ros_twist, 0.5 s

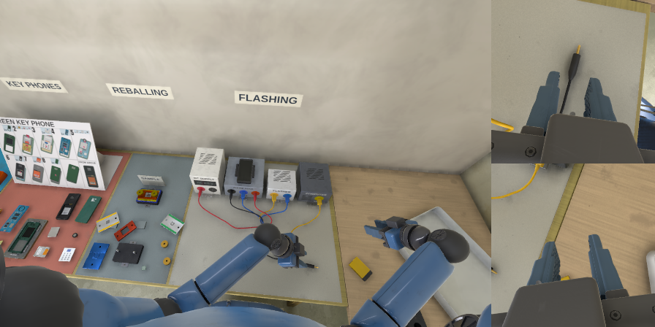R 418 -385 161, 49 28 -83, 50 -87 0, 34. L 321 -164 71, -1 -58 -81, -100 2 0, 30. Base. Camera 103 6 896, 59 5 -81, 9 -100 0

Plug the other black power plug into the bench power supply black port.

right_twist: {linear: {x: 0.000, y: 0.000, z: 0.000}, angular: {x: 0.00, y: 0.00, z: 0.00}}
right_gripper: {position: 0.034}
left_twist: {linear: {x: -0.005, y: -0.036, z: -0.042}, angular: {x: 0.00, y: 0.00, z: -0.12}}
left_gripper: {position: 0.030}
cmd_vel: {linear: {x: 0.000, y: 0.000}, angular: {z: 0.000}}
